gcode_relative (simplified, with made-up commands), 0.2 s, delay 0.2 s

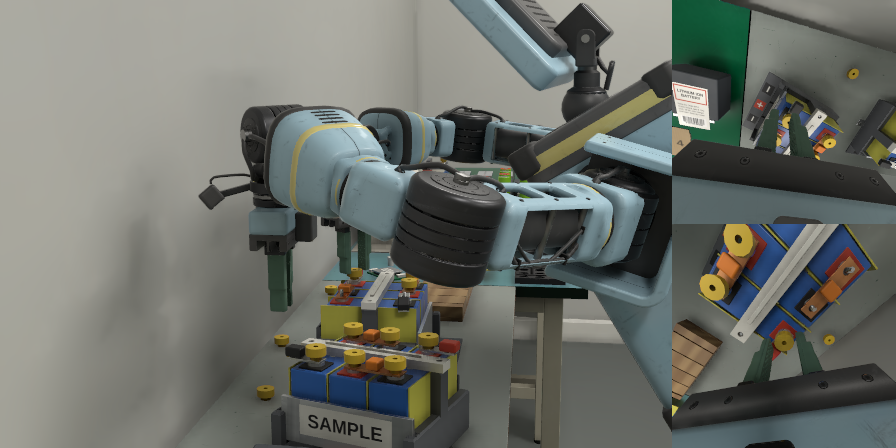R 524 -37 144, 0 0 -100, 45 89 0, 33. L 456 404 203, 0 0 -100, 18 -98 0, 16. Base. Camera -34 1432 511, 37 -91 -18, -93 -37 -2

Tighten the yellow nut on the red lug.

T1 G91 G1 X0.0 Y0.0 Z0.0 A0.0 B0.0 C-3.8 S0.0
